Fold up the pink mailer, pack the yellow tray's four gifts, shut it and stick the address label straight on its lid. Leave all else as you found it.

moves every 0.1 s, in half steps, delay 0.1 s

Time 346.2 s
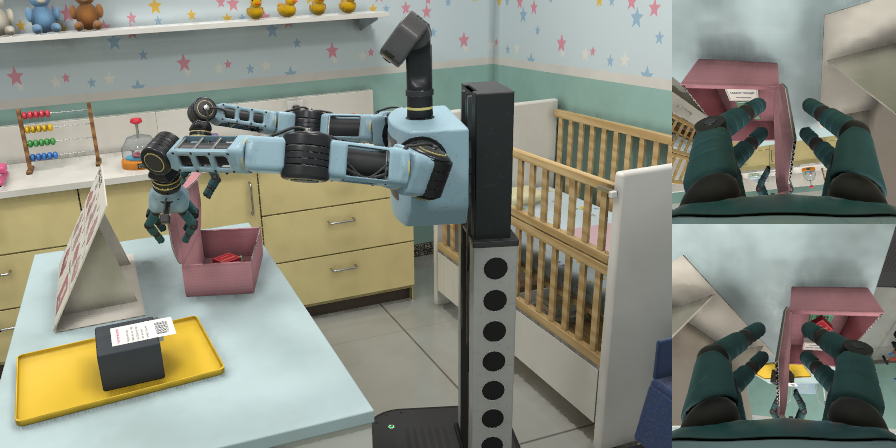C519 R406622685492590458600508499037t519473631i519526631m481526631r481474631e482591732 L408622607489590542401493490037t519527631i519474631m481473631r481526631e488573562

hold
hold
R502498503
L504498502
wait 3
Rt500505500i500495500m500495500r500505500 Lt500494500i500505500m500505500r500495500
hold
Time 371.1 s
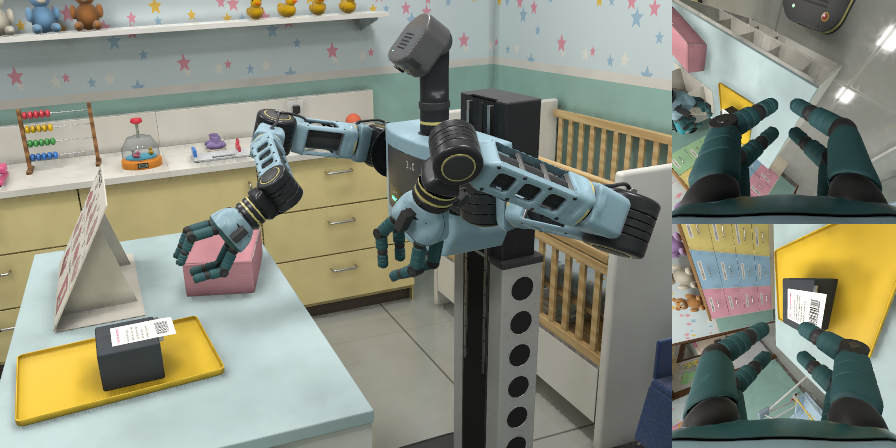C519 R430618545421555471551584519029t519477631i519522631m481523631r481477631e465575637 L523600493468586539556550434011t519514631i519486631m481486631r481513631e606587492

hold
hold
hold
hold
hold
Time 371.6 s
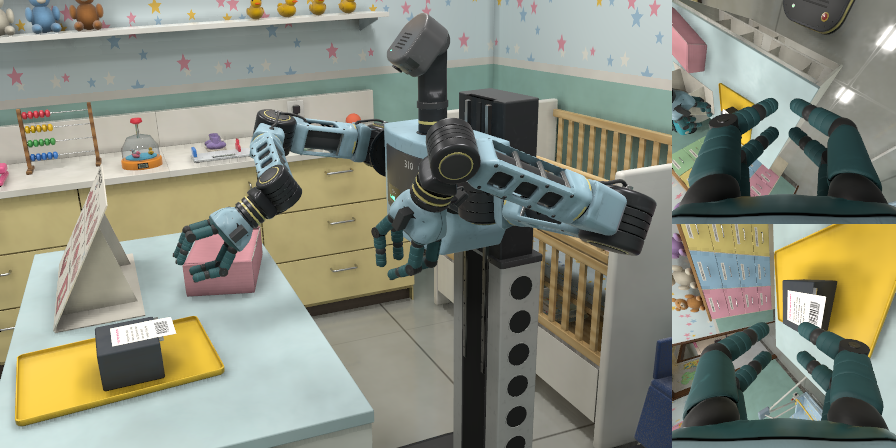C519 R430618545421555471551584519029t519477631i519522631m481523631r481477631e465575637 L523600493468586539556550434011t519514631i519486631m481486631r481513631e606587493

hold
hold
hold
R504524502496500505500
R506552501496500511500
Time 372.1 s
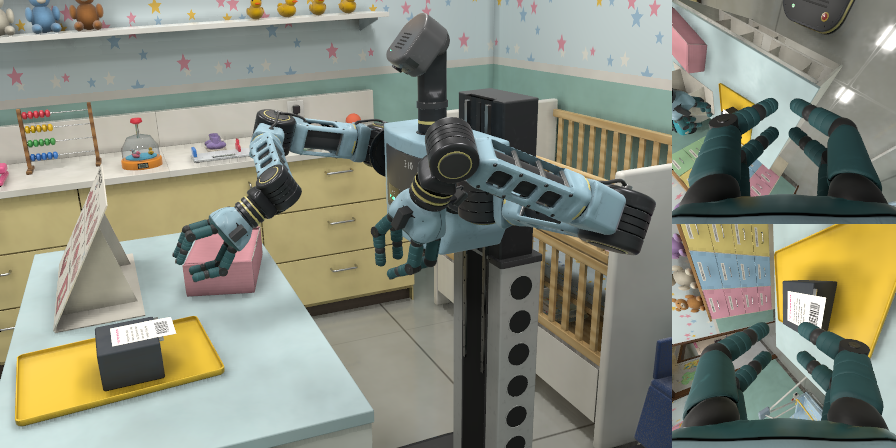C519 R430618545421555471551584519029t519477631i519522631m481523631r481477631e465576637 L523600493468586539556550434011t519514631i519486631m481486631r481513631e606587493

R510582500492500516500
R512598499492500519500
R512596499492500519500
R512582499493498518500
R507554499
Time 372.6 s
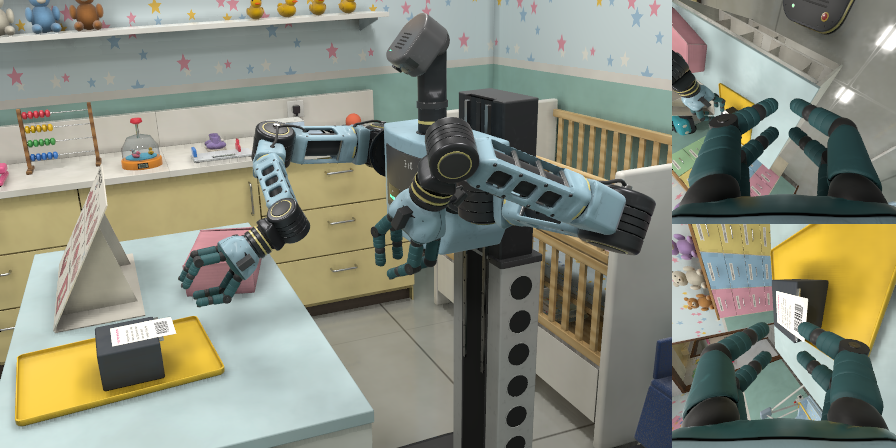C519 R431632545416546469543589516029t519477631i519522631m481523631r481477631e465583634 L523600493468587538556550434011t519514631i519486631m481486631r481513631e606587493

hold
hold
R502502503498500501500
hold
hold
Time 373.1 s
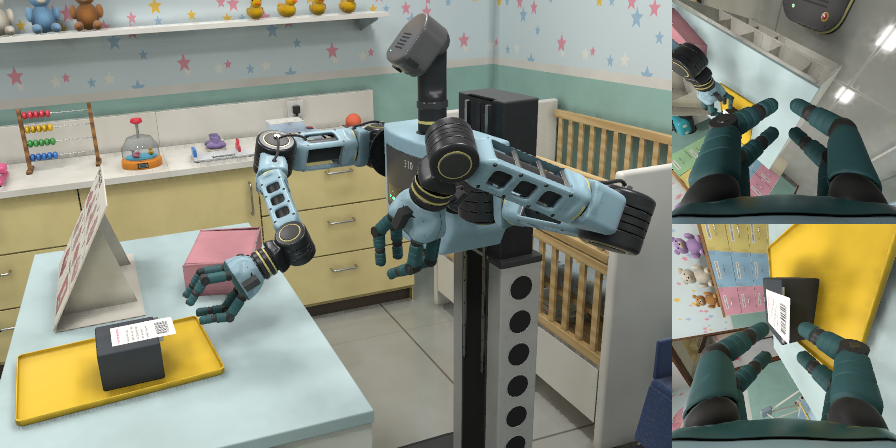C519 R432639544414540468538591514029t519477631i519522631m481523631r481477631e465587632 L523600493468586538556550434011t519514631i519486631m481486631r481513631e606587493

hold
R486508498500500503500
R472518494498500507500e506510488
R460526491496500508500e510508480
R455528487496500511500e513508475
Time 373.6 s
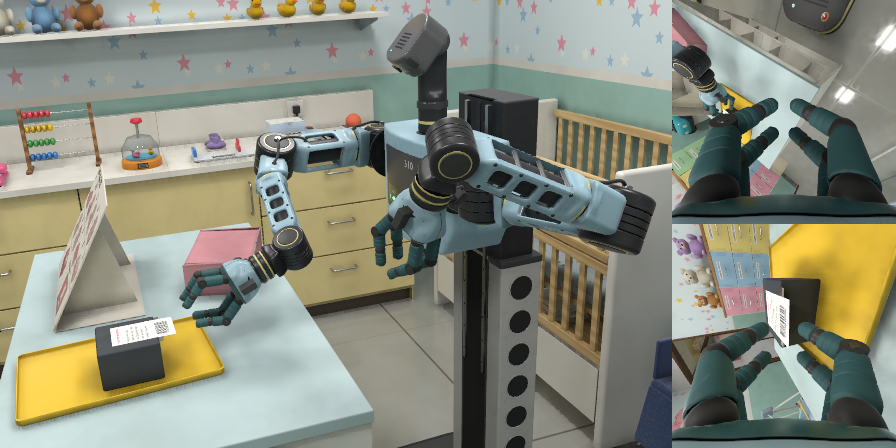C519 R429641544414539468536592514029t519477631i519522631m481523631r481477631e466588631 L523600493468587538556550434011t519514631i519486631m481486631r481513631e606587493

R456526486496500511500e515510473
R459520486496498511500
R466514489
R471510492496500505500
R482506496498500504500
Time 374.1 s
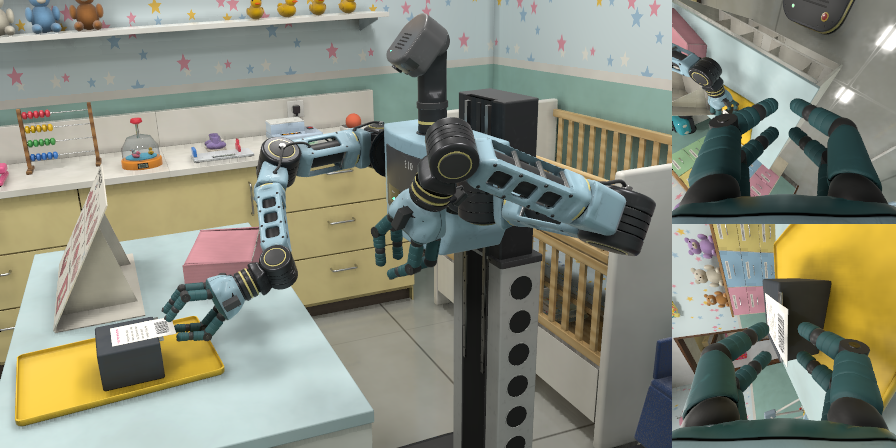C519 R421645541411532467530595512029t519477631i519522631m481523631r481477631e468591627 L523600493468587538556550434011t519514631i519486631m481486631r481513631e606587493

hold
hold
hold
Rt500505500i500496500m500496500r500505500
hold
Rt500505500i500495500m500496500r500505500
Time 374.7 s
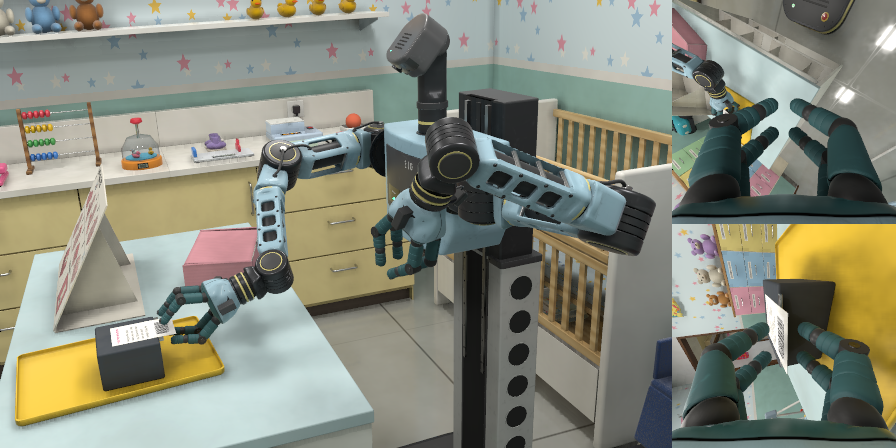C519 R419646540411531467529595511027t519478631i519522631m481522631r481478631e468592626 L523600493468586538556550434011t519514631i519486631m481486631r481513631e606587493

Rt500505500i500496500m500496500r500505500
Rt500505500i500496500m500496500r500505500
Rt500505500i500496500m500496500r500505500
Rt500505500i500496500m500496500r500505500
Rt500505500i500496500m500496500r500505500
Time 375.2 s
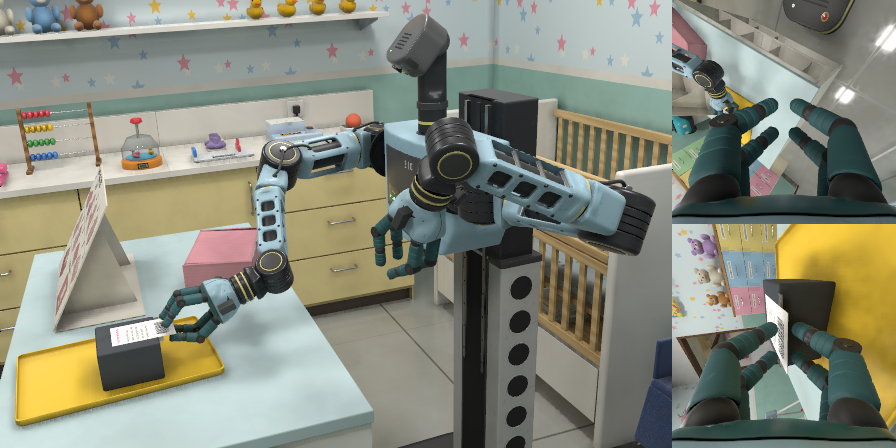C519 R419646540411531467529595511013t519487631i519515631m481516631r481486631e468592626 L523600493468586538556550434011t519514631i519486631m481486631r481513631e606587493

Rt500505500i500496500m500496500r500505500
Rt500505500i500496500m500496500r500505500
Rt500505500i500496500m500496500r500505500
Rt500501500i500496500m500496500r500504500
Ri500496500m500496500r500503500
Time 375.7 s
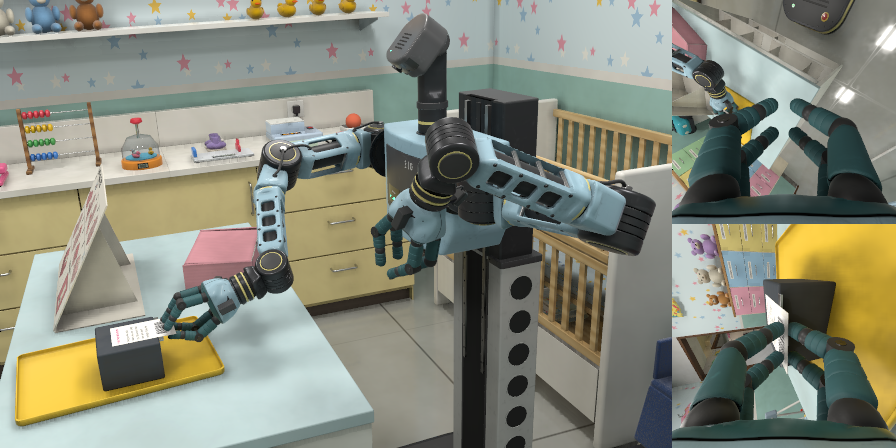C519 R419646540411531467529595511000t519494632i519510631m481510631r481493631e468592626 L523600493468586538556550434011t519514631i519486631m481486631r481513631e606587493

Rt500499499i500499500m500496500r500500499
Rt500506498i500495498m500496498r500507497
Rt500512495i500487493m500488494r500516492
Rt500517492i500479488m500480488r500524486
Rt500516491i500477487m500478487r500523486
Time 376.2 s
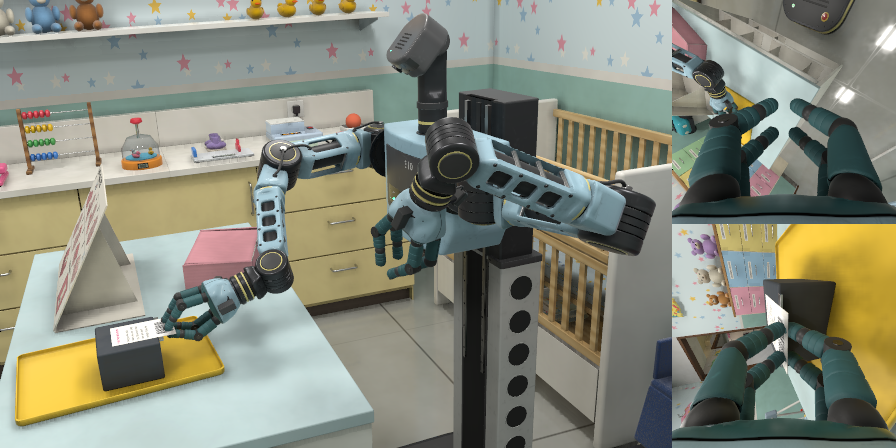C519 R419646540411531467528595511000t519495631i519508631m481508631r481495631e468592626 L523600493468586538556550434011t519514631i519486631m481486631r481513631e606587493

Rt500515492
hold
R502500503
R505492504
R506480505
R511458507500500497500
